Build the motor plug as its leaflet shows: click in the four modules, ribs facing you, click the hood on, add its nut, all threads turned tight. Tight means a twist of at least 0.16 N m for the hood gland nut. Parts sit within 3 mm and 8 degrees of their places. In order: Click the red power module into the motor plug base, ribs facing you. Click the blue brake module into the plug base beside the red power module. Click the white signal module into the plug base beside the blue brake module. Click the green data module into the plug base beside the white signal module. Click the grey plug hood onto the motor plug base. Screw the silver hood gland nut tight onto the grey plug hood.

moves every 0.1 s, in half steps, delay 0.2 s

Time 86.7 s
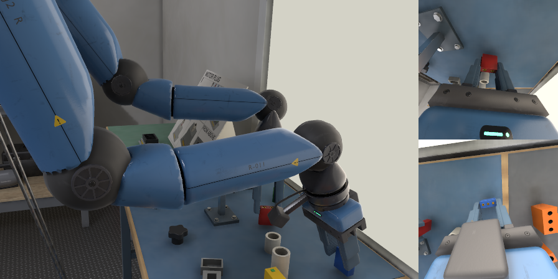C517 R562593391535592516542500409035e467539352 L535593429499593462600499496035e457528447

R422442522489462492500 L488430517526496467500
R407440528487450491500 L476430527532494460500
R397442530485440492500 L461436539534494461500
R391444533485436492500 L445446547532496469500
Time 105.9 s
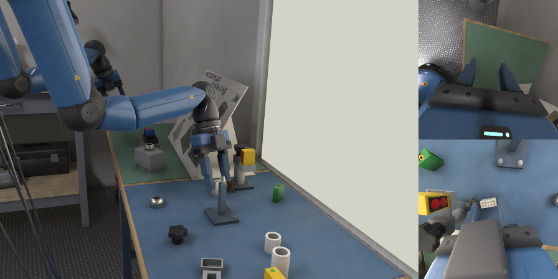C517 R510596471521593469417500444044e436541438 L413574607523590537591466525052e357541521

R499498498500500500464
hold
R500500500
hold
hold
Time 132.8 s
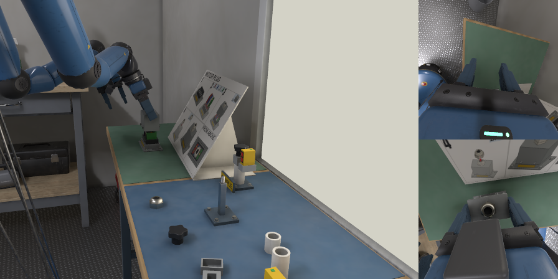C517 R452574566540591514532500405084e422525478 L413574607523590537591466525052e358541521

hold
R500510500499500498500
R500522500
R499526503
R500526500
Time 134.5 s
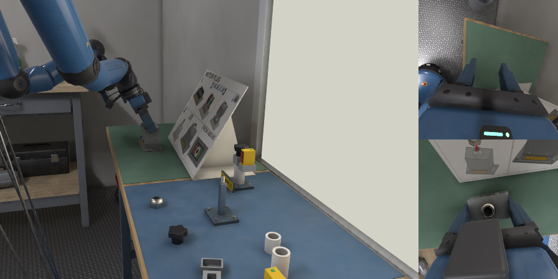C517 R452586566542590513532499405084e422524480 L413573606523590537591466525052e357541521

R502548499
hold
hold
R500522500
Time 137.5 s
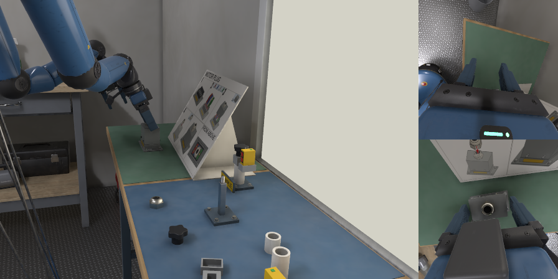C517 R452582565540591515534500406094e422526477 L413574607523590536591466525052e357541521

R511448430511448513500
R515464408511440508482
R518482391505436496500
R521492383497432484492
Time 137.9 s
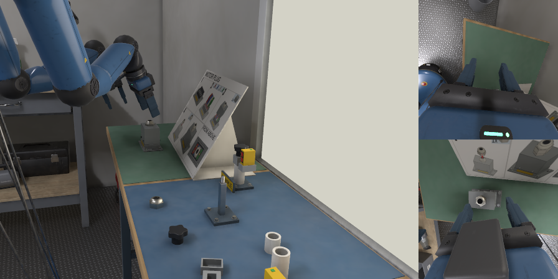C517 R454568556525592530558511419077e425535462 L413574607523590536591466525052e358541521

R523498378490428474500
R525502377484428468494
R526504376478426464500
R526504376475426463500
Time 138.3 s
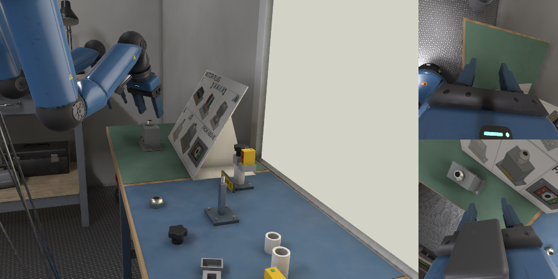C517 R458565530516590540591503458058e423543438 L413574607523590536591466525052e358541521

R526506376475426463500
R526510374474426466500
R526516374470426470500
R526524376465430475500
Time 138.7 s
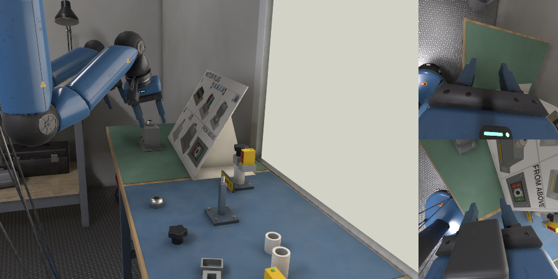C517 R464565503520592535595474515052e416544419 L413574607523590536591466525052e357541521

R524536380463434487500
R518548382461438497500
R516554392462444509500
R512558405466452517500
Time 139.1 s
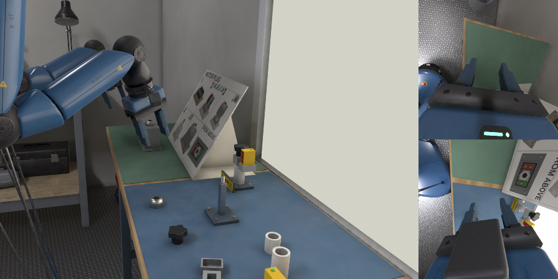C517 R469570476519595523568470567052e405542410 L413574607523590537591466525052e357541521

R511552426475464517500
R507542446483474515500
R503528465489484510500
R502516481
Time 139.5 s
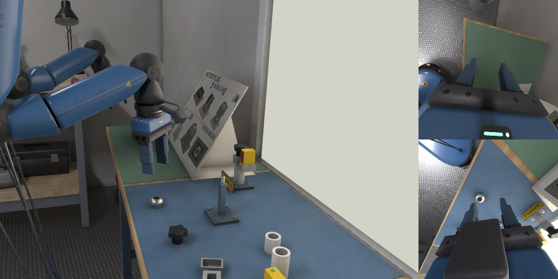C517 R472582456505600505540493591052e402542413 L413574607523590537591466525052e357541521

R501506493496498502500
hold
R500500500
hold
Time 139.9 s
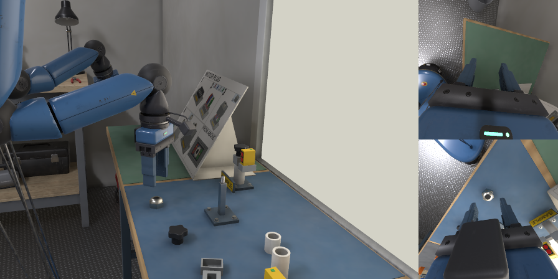C517 R472586451500600501533500594052e403542415 L413574607523590537591466525052e357541521

hold
hold
R500518500
R499540498500498500500
R499554498
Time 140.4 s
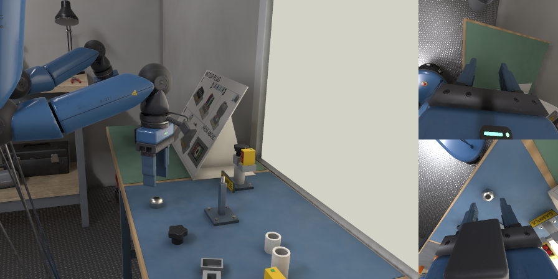C517 R472586451500600500533500594052e403542415 L413574607523590537591466525052e357541521

R502558499
R502548499501500497500
R500532500
R498516501
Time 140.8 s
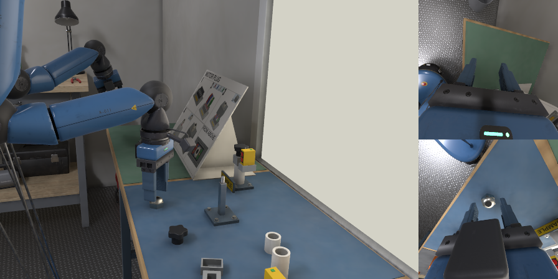C517 R472597451499600500532500595052e402542414 L413574607523590537591466525052e357541521

hold
R499500498
R500500500500500500476
R500500500
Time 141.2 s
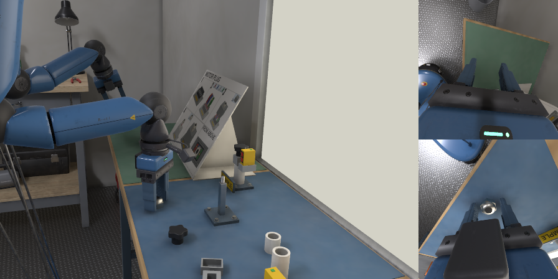C517 R472601451501600500532500595052e401542414 L413574607523590537591466525052e357541521

hold
hold
hold
hold
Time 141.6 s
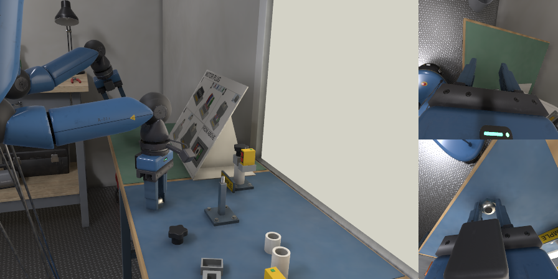C517 R472601451500600500532500595032e401542414 L413574607523590537591466525052e357541521

hold
R500498500500500500495
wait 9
R501490502500498500500
R501480506501498497500
R500462513505494493500
R497444526509490487500
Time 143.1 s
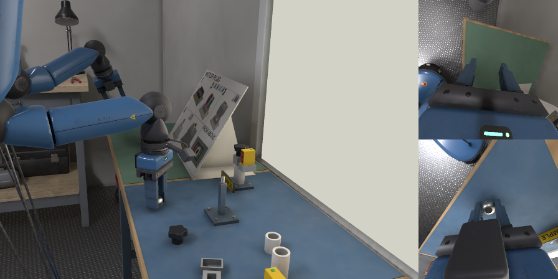C517 R472601451501600500532500595031e401542414 L413574607523590537591466525052e357541521

R496430546515486480500
R496424569519480475500
R491426587522474476500
R486434600522470476500
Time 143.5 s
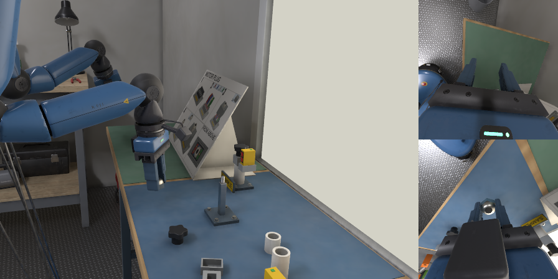C517 R472589457511599507524490597031e399541411 L413574607523590537591466525052e358541521

R484446610516466483500
R483458615510464488500
R480470619507462492500
R476480620505460496500
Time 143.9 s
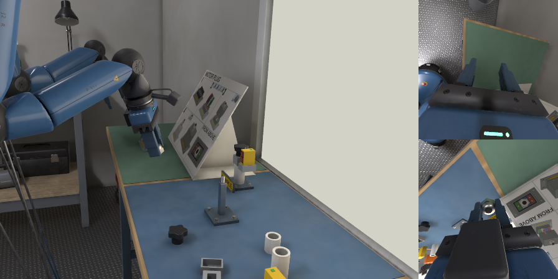C517 R469574478523594525499474597031e404542407 L413574607523590537591466525052e357541521

R476490620502460495500
R477494622501460493500
R477496622501462493500
R478498620498462492500
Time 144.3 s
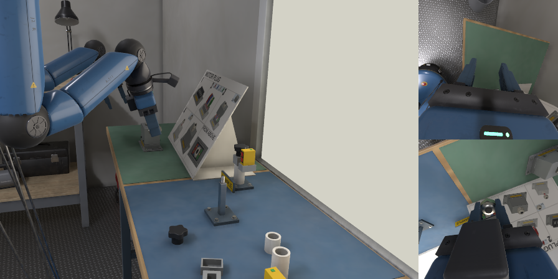C517 R464570505520592534470473591031e416544419 L413574607523590537591466525052e358541521

R478500620495462494500
R477502618489464496500
R475504614478468500500
R477504609469470504500
